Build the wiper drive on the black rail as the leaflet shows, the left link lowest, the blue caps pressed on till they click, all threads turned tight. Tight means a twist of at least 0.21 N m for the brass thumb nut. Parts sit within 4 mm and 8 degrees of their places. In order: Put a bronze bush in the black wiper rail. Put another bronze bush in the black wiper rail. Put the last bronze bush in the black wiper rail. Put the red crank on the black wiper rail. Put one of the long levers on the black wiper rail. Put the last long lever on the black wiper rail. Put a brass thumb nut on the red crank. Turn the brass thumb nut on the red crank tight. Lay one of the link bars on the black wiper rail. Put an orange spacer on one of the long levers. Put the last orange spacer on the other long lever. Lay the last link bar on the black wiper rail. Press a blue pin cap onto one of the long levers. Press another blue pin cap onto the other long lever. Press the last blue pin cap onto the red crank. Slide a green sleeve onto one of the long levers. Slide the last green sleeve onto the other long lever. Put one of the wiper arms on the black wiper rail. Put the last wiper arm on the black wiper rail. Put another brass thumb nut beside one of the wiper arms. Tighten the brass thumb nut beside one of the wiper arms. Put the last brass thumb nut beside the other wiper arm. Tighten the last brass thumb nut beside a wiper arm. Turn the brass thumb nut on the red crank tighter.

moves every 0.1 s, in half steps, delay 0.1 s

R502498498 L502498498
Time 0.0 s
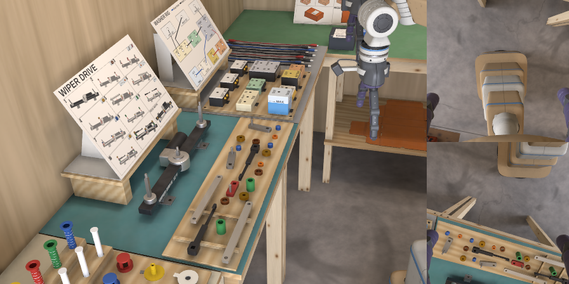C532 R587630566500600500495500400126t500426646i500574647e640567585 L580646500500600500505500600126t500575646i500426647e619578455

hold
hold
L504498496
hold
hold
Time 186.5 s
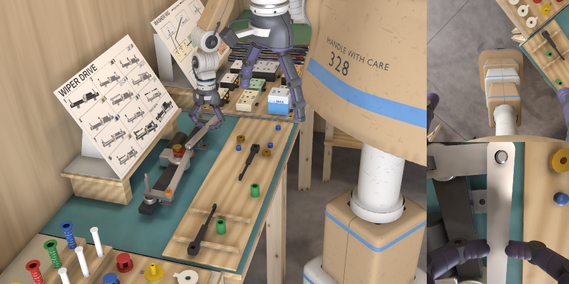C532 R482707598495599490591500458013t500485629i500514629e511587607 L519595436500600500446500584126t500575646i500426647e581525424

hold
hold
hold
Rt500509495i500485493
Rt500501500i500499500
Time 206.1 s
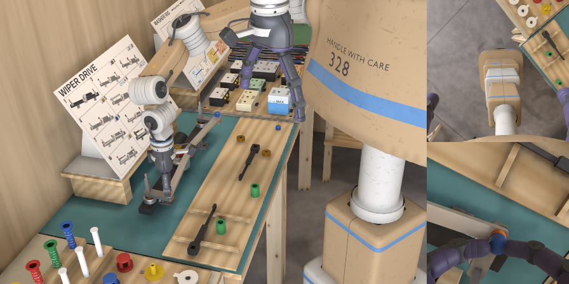C532 R456704517498600503509503400012t500485629i500513630e479609556 L519595436500600500446500584126t500575646i500426647e581525424

R502504500t500516490i500474483
R502506500
R502510500i500474482
R502514500
hold
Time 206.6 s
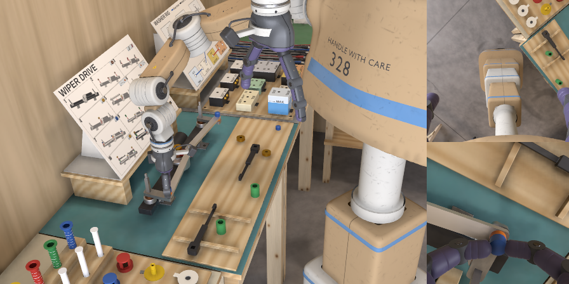C532 R456705517498600503509503400012t500486628i500514630e479609556 L519595436500600500446500584126t500575646i500426647e580525424

hold
R502502500
R502492500
R502486500
R502482500
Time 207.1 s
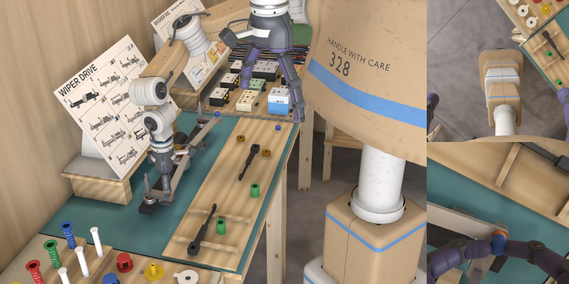C532 R456705517498600503509503400012t500486628i500514630e479609556 L519595436500600500446500584126t500575646i500426647e580525424

R504486500
hold
hold
hold
R504502498
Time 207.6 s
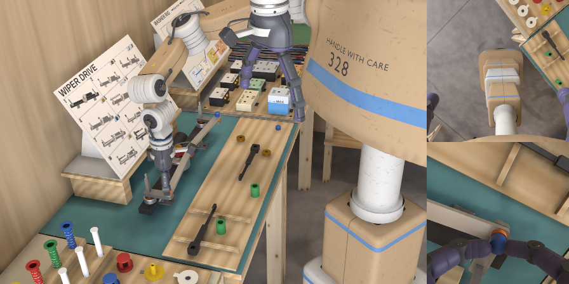C532 R456703517498600503509503400011t500486628i500513631e479609557 L519595436500600500446500584126t500575646i500426647e581525424

R504508498t500512493i500479486
Rt500504498i500492496
Rt500499500i500501500
Rt500497500i500503500
R502500502t500495500i500504500
